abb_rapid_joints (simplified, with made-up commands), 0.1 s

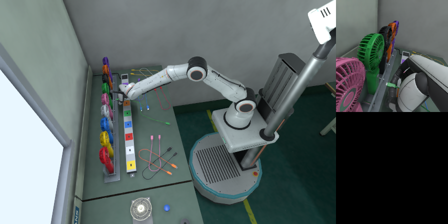R joints 20 49 74 132 -45 -41, 788 -388 74, 42 -9 -90, -13 -99 4, 0, tips 23 52 153, 26 80 156, 9 64 89, -14 61 79, -31 59 72. Torso joints 479. Base. Camera 675 661 1137, -15 -62 -77, -97 24 -1
MoveAbsJ [20.5,49.4,74.1,132.3,-44.6,-40.5], v10, fine, tool0;
g_MoveTo 0.0;
Set_thumb [23.4,52.4,152.9];
Set_index [26.0,80.1,156.1];
Set_middle [9.4,63.7,89.2];
Set_ring [-14.2,61.2,79.3];
Set_little [-31.1,59.2,71.8];
Set_torso [479.4];
Set_base [0.0,0.0,0.0];

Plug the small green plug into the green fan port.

MoveAbsJ [20.7,51.8,71.6,133.1,-44.7,-40.9], v150, fine, tool0;
Set_thumb [25.5,63.7,149.3];
Set_index [29.0,65.3,147.3];
Set_middle [9.4,63.0,88.8];
Set_ring [-14.4,61.6,79.0];
Set_little [-30.4,59.2,71.9];
Set_base [0.2,-0.1,0.0];
